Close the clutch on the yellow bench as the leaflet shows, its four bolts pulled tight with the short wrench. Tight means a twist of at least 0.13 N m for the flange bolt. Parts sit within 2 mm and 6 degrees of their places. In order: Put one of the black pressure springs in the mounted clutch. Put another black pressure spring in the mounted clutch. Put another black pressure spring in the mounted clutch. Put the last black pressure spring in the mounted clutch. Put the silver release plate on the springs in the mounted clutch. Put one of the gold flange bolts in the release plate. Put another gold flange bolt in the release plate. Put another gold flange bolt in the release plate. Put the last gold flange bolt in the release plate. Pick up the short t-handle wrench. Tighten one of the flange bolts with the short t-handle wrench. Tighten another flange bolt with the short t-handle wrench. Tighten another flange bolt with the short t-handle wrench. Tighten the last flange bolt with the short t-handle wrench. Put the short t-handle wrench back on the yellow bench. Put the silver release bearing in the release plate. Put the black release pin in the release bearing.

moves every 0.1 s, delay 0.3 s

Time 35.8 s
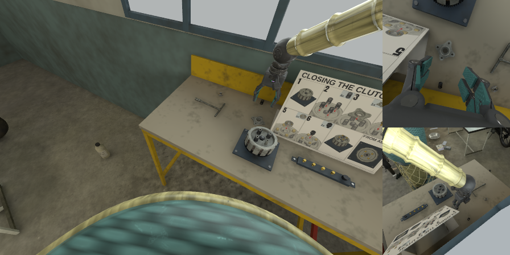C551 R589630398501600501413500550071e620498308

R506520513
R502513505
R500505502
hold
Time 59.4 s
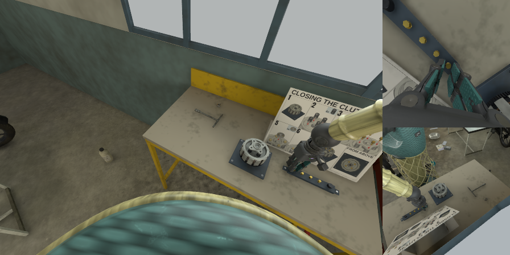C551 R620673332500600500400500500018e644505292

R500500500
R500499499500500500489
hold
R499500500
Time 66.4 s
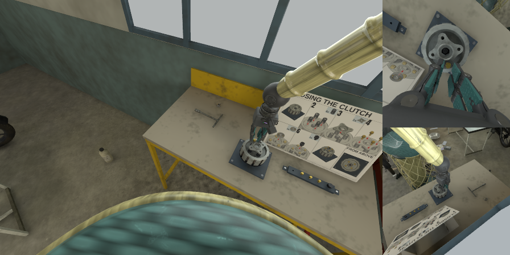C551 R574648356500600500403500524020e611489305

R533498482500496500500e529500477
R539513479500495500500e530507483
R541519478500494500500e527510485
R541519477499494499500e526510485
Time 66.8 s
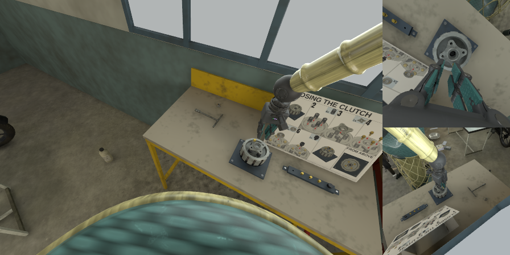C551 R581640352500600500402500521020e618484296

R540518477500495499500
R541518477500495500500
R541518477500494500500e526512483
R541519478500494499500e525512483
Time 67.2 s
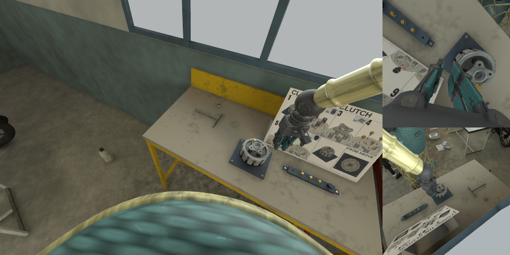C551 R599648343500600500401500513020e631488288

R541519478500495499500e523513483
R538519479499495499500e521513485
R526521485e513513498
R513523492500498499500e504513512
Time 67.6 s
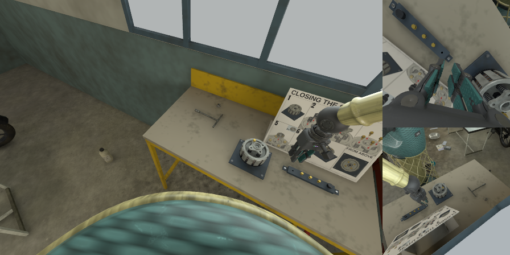C551 R617656333499600500400499504020e643494280

R505517498
R501508499
R500502499
hold
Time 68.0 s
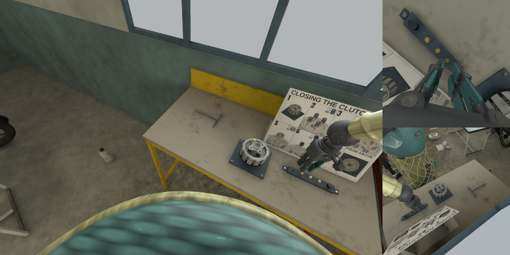C551 R627666328500600500400500499020e650500278

hold
hold
hold
R499506499
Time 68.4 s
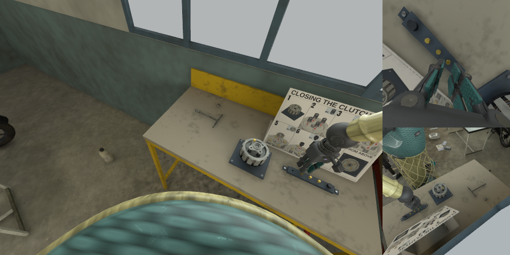C551 R628667328500600500400500499020e650501280

R498512499
R498513501500501500500
R499510501
R500506500
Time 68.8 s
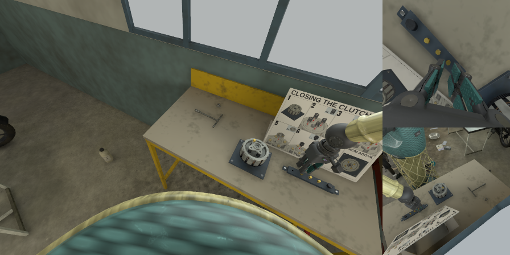C551 R628669328500600500400500499020e649502282

R500503499
hold
R499500500
R499500500500500500487
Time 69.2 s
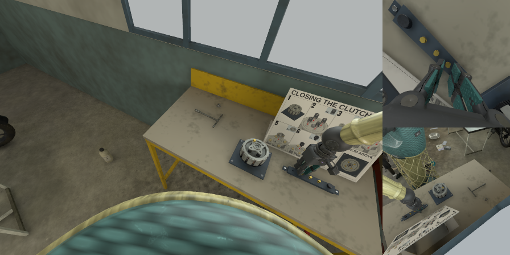C551 R627673328500600500400500500020e647504287

hold
hold
hold
hold
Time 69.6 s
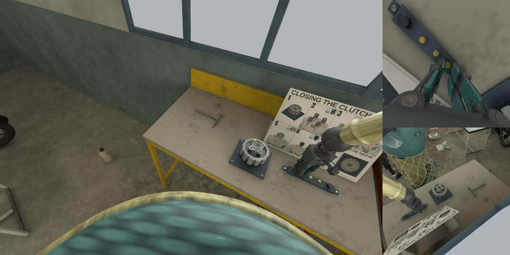C551 R627673328500600500400500500011e647504287

hold
R500489500e506495486
R498477500500499500500
R487469503500497500500
R474468507500494500500e491481488
R463470511500491500500e487483496
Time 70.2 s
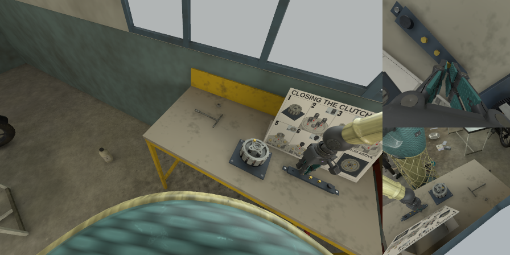C551 R627671328500600500400500500009e648503285

R457474513500489500500e484485503
R456476512500489500500e483487507
R457477512500489500500e484489506
R456476512500489501500e485490506
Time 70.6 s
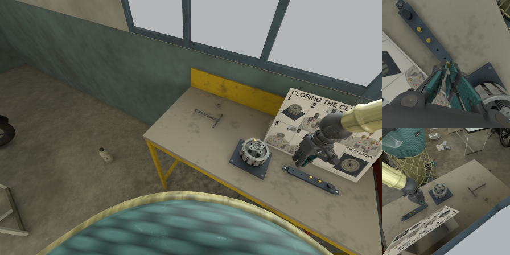C551 R615657331500600500401500490009e645495279

R456476512500489501500e485491506
R457476513500489500500e486492507
R457479512500489500500
R461487511500490501500
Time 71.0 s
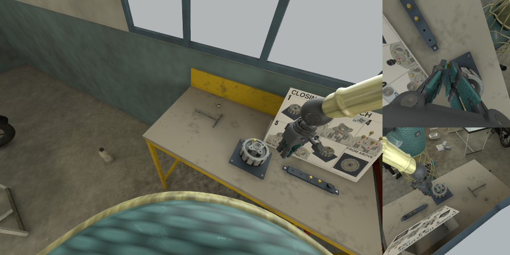C551 R599648335500600500403500475009e637489282

R466497509500492501500
R480508506500496501500
R493515502500498501500e496509515
R500513500e501509510
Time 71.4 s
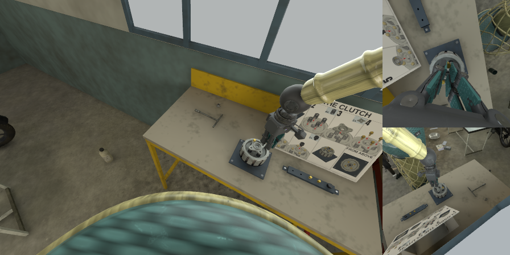C551 R579639341501600500409501458009e629486287

R501507500
hold
hold
hold
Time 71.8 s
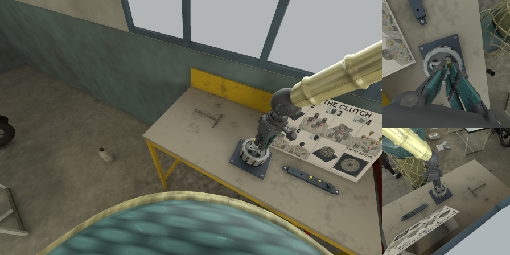C551 R575644341500600500410500455009e625488293

hold
hold
hold
R499500500
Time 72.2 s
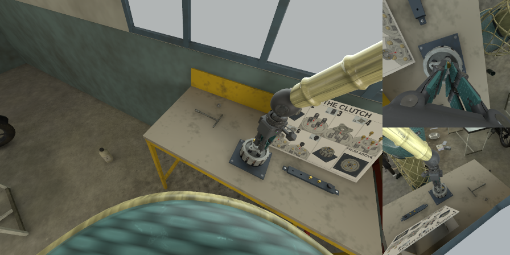C551 R575645342500600500410500456009e625488294

R499501499
R500503499
R500505500
R499505500
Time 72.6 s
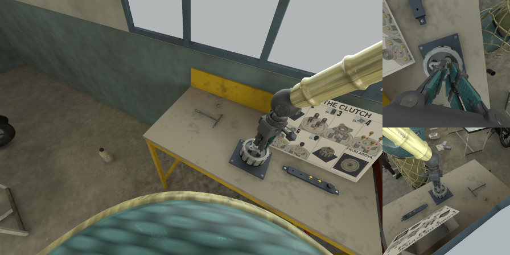C551 R575645342500600500410500456009e625488294

R499505500
R500505500
R500505500
R500505500
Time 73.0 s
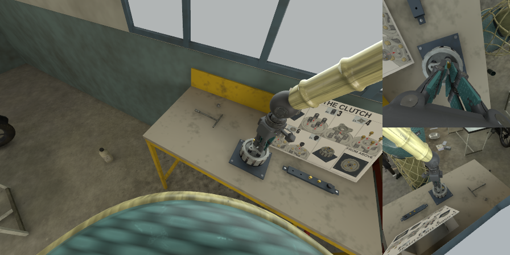C551 R575646341500600500410500455009e624489296

R499505500
R499505500
R499505499
R499499500
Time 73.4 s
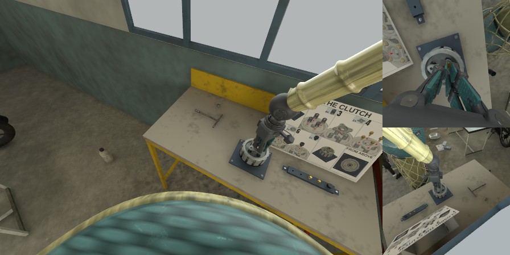C551 R575649341500600500410500456009e623490298

hold
R499499499
hold
hold
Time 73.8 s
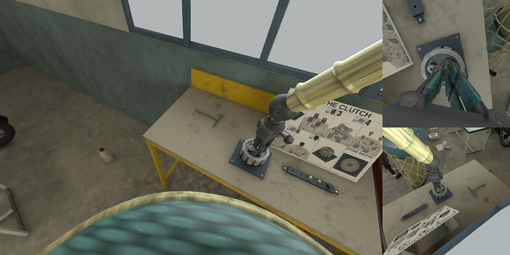C551 R575650342500600500410500456009e622490299

hold
R499499500500508500500
R500499500500516500500
R501499500500519500500
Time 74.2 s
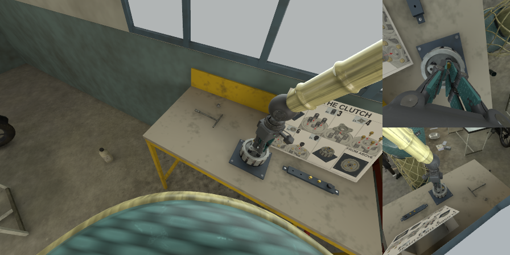C551 R575650341500600500410500455009e622490298

R501499500499519500500e492496501
R501499500499519500500
R501499500500519500500
R501499500500519500500e489494502
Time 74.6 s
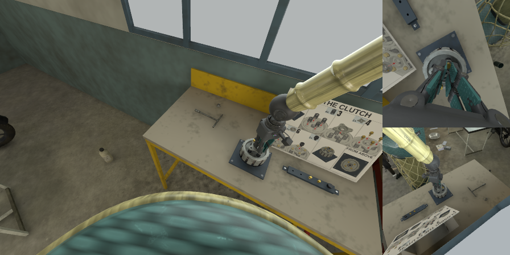C551 R576650342500600500403500476009e618487299

R501499499500518500500
R501499499500518500500
R501499499500518500511
R500499499500511500500
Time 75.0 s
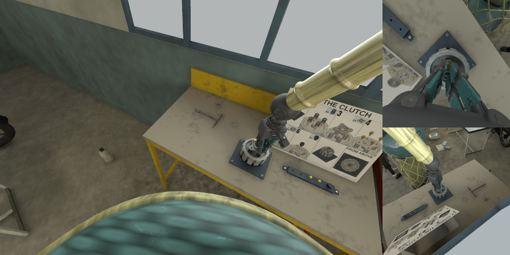C551 R577650342500600500400500504009e614485300

hold
hold
R500498500e504501498
R499488500e510496489
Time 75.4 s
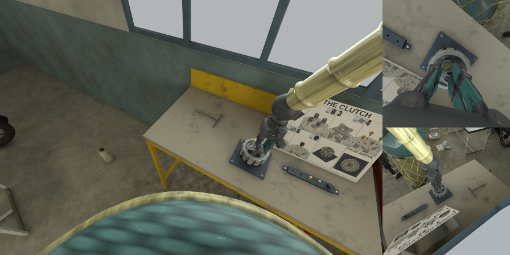C551 R578649342500600500403500524020e609483301

R501478500500499500500e515492479
R508476497500495500500e523493472
R516480493500489500500e531497469
R523493491500485500500e533504476
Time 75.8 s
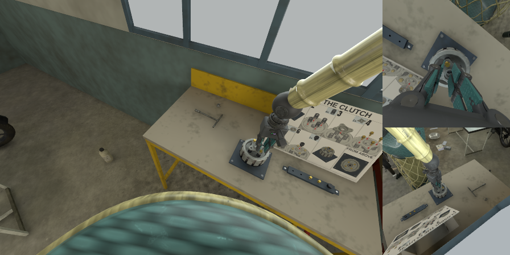C551 R577647342500600500403500524020e611482298

R526506490500483500500e531511485
R526512490499481500500e529514488
R526512490500481499500e527514488
R527512489500482499500e527514487
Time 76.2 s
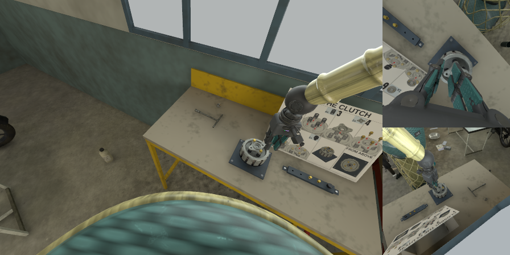C551 R585640339500600500400500506020e623481287

R527512488500482500500
R526512489500481500500
R526512489500481499500
R526511490500482499500e523514483
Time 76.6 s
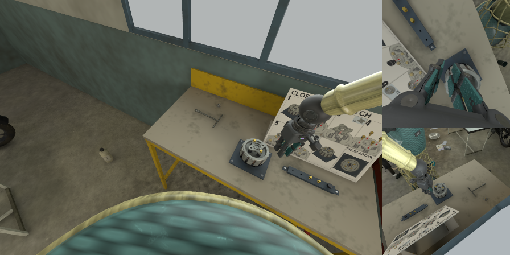C551 R597646335500600500402500478020e636488281

R526511490500482500500e525516481
R527511489500482500500e523515481
R527512489500482499500e520514482
R526512490500482499500e519514482
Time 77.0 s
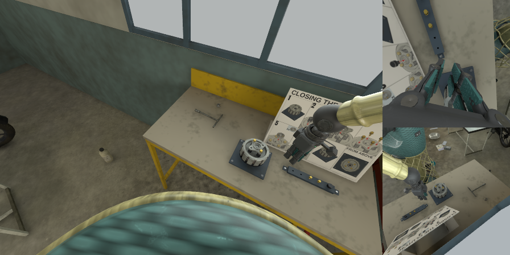C551 R609651330500600500413500451020e647494274

R526511490500481499500e518514482
R526511489500481499500e517513482
R525513489500483500500e515514484
R519519492500487500500e511515495
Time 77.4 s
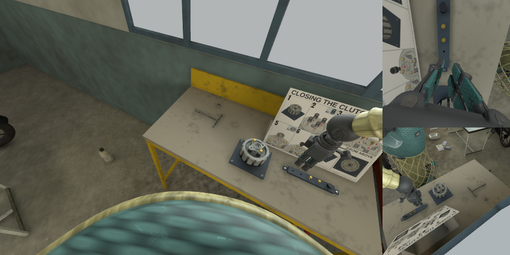C551 R621656326499600500430500429020e657501265

R512523495500491499500e508516505
R505517498500495499500
R502508499
hold
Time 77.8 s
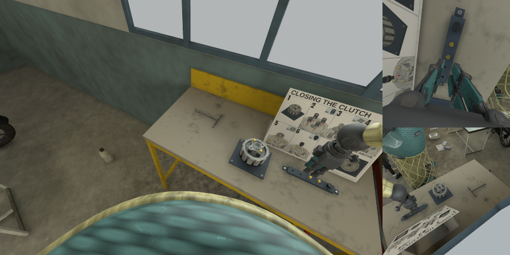C551 R631664322499600500448500415020e664508260

hold
R499500501
hold
R500501500
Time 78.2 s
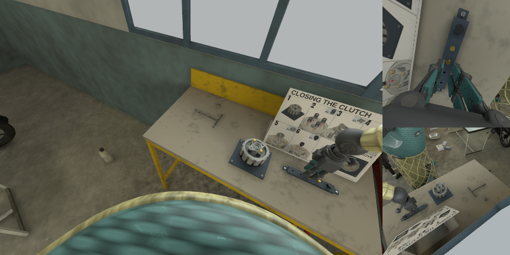C551 R632667322500600500450500413020e666511261

R500506499499500500500
R499511499
R499512500
R499510501
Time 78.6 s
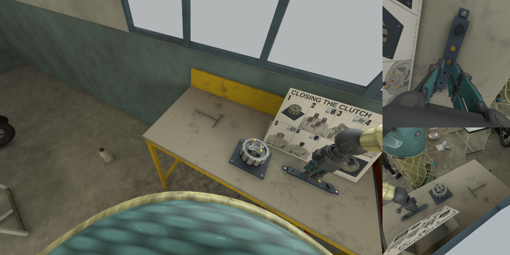C551 R632668322500600500450500413020e665511262

R499506500
R499503500
hold
hold
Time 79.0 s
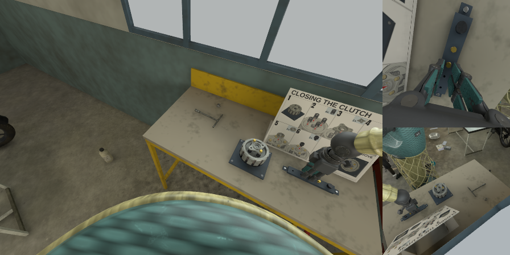C551 R632673322500600499450499413020e665514266

R499500500500500500487
hold
hold
hold
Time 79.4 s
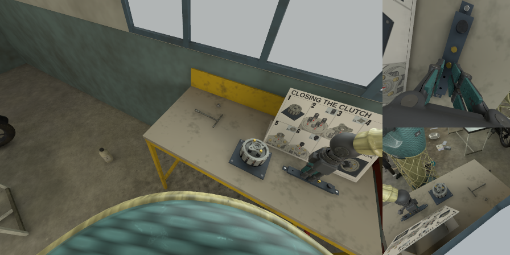C551 R632673322500600499450500413020e665514267

R500499499
R500499499500500500497
hold
hold
R499489500e500495491
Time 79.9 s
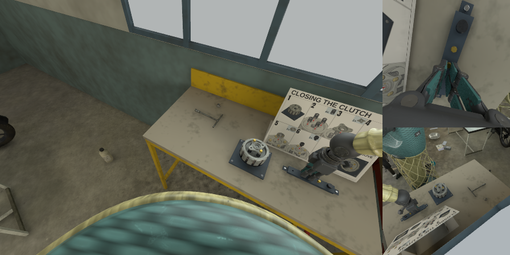C551 R632673322500600499450500413009e665514267

R498477501e499487484
R490466503500498500500e494480484
R481461506500496500500e489477489
R468467511500494500500e486480502
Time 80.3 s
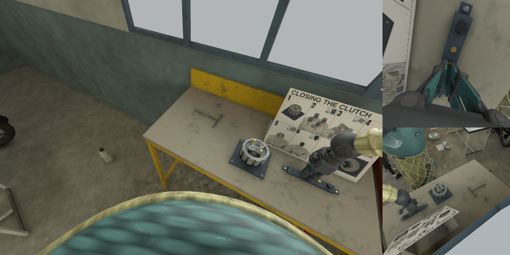C551 R632672321500600499450499413009e666513265

R458476515500492500500e483485517
R454481516499492500500e481488525
R454481517500491500500e481488524
R454480516500491500500e480489524
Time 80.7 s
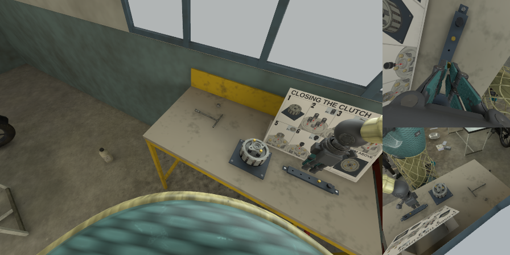C551 R624657324500600500455500411009e662504261

R453481515500491500500e479489524
R453481516500491501500e479490523
R453481517500491501500e479491522
R454481517500491501500e478491521
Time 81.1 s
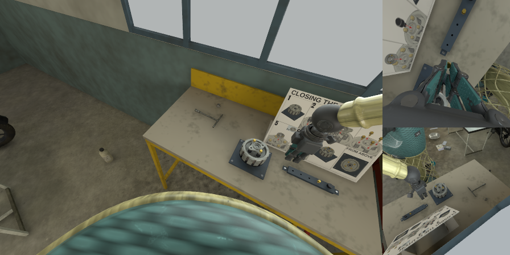C551 R606650330501600500466500406009e652498271

R454481517500491501500e477492521
R453484517501491501500e476493523
R456491516501492501500e476497526
R469510511500494501500e480505530
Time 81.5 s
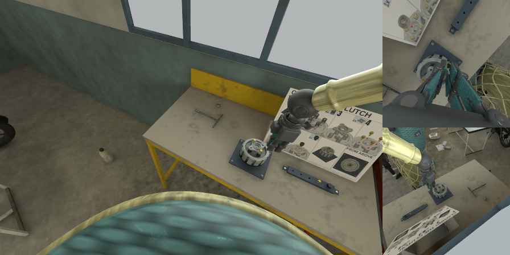C551 R586641336501600499479500402009e642493282

R484527506e484512531
R494525503500499501500e491511521
R498513501e496506510
R499504499e499502503
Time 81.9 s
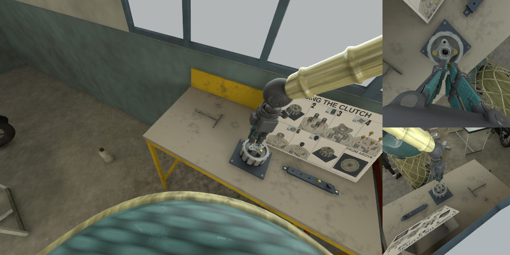C551 R566638343501600499492500400009e631492293

R500501499e500501501
Re501500500
hold
hold
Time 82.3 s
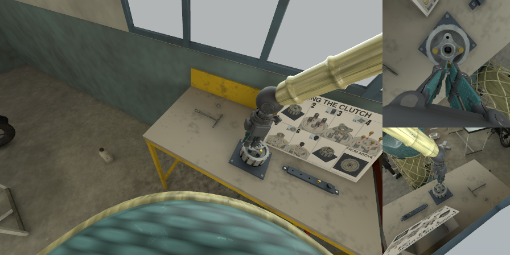C551 R564645344500600499493499400009e627495300

hold
hold
R499501499
R499503499
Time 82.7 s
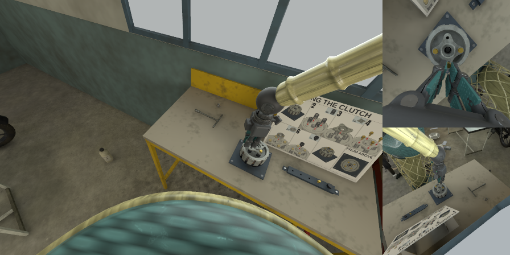C551 R564645344500600499493499400009e627495300

R500504500
R500504500
R499505500
R499505500
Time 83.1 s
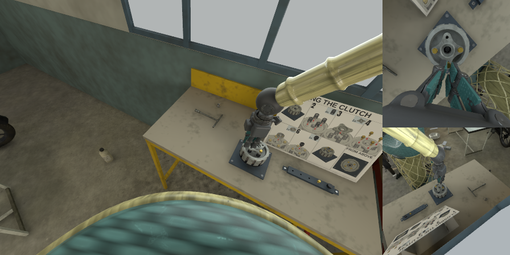C551 R564646343500600499493499400009e627495300

R500505500
R500505500
R500505500
R499504500501499500500
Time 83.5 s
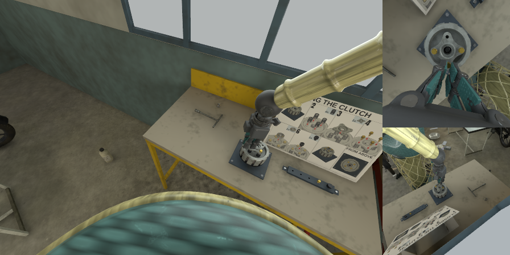C551 R564648344500600499493499400009e626496302

R499505500e499503503
R500504500500500500500e500504503
R500500500500500500500e499499500
hold
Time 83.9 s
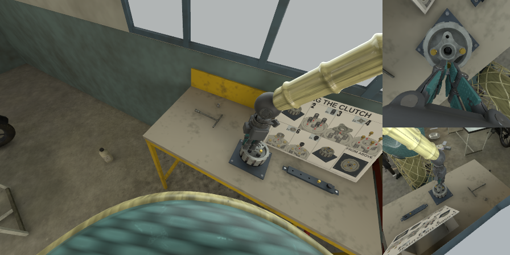C551 R564650344500600500494500400009e625497303

hold
hold
hold
hold
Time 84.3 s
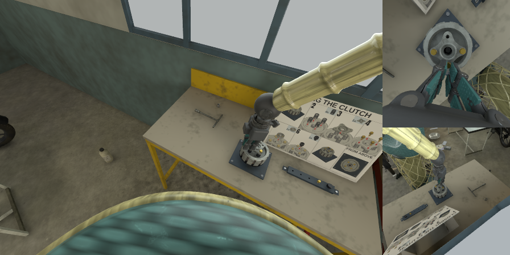C551 R564650343500600500494500400009e625496303

R500500501500508500500
R500500502500516500500
R500500502500518500500
R500500502500518500500
R500500502500519500500
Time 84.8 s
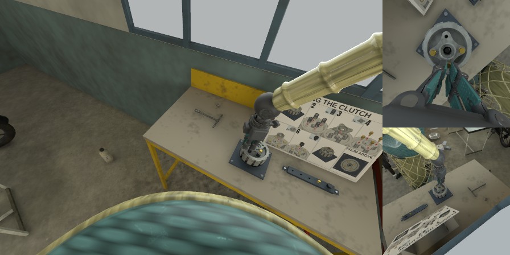C551 R564650344500600500486500401009e624496304

R500500502500519500500e493496502
R501500502500518500500
R501500502500518500500
R501500502500518500500
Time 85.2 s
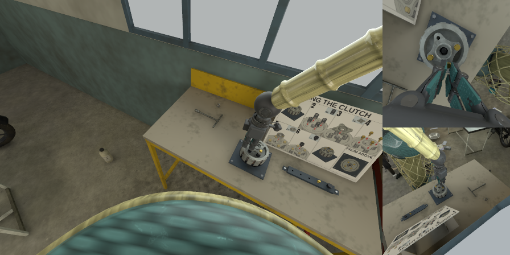C551 R564650345500600500459500409009e619493304

R501500501500517500511
R500500501500511500500
hold
hold
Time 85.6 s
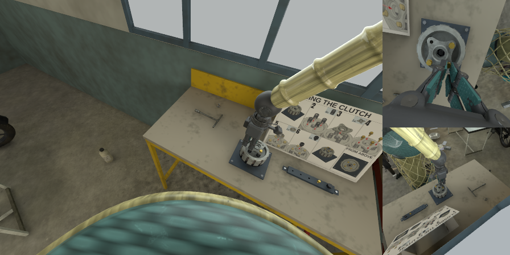C551 R565650346500600500436500423009e616491305

R500499500
R500489500
R502478499500500500500e515493481
R514475494500504500500
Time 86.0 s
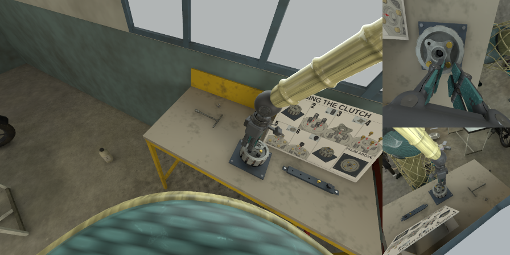C551 R565650346500600500431500428020e614490305

R529482489500509500500
R541496485500512500500
R547509482500514500500e525501477
R550515482500515500500
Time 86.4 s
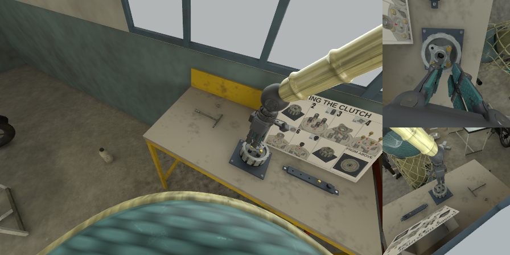C551 R569642345500600500428500431020e619487298

R550516481500515500500
R550515480499515499500e518504482
R550515481499515499500e520506482
R550515482500515499500e519506483
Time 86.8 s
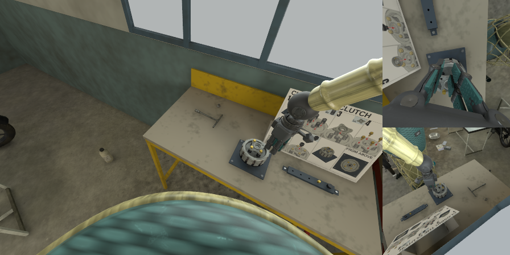C551 R590645337499600500415500448020e630487287

R551516481500515499500e518506483
R550515481500516499500e518508482
R550515482500515499500
R550515482500515499500
